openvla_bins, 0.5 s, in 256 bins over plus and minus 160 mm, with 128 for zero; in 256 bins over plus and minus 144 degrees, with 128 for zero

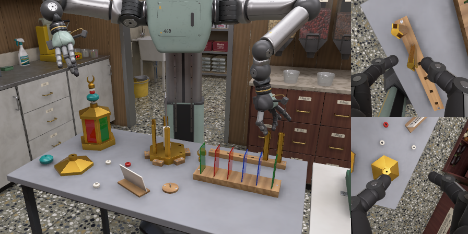R -377 -172 1154, 34 94 5, 12 1 -99, 53, tips 0 -36 145, 23 103 129, 0 35 147, -23 103 129. L 371 47 1225, 21 95 23, -78 31 -55, 31, tips 0 25 144, 23 -102 129, 0 -24 146, -23 -103 129. Base. Camera 1489, -2 -93 -36

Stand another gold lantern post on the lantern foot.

128 128 128 128 128 128 108 128 128 128 128 128 128 128 128 128 128 128 128 128 140 132 128 128 128 36 128 124 128 128 128 128 128 133 128 128 128 128 128 128 128
